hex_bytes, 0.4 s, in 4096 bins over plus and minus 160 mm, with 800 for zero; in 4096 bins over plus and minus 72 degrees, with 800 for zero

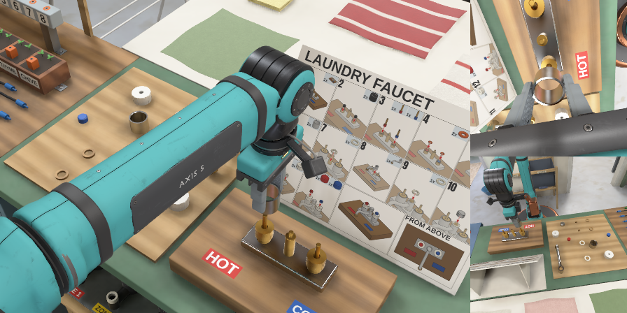R 54 694 580, 0 100 0, -58 0 -81, 40. Camera 873, 0 72 69, 100 0 0

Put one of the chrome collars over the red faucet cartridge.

7F080E989800800800BD2
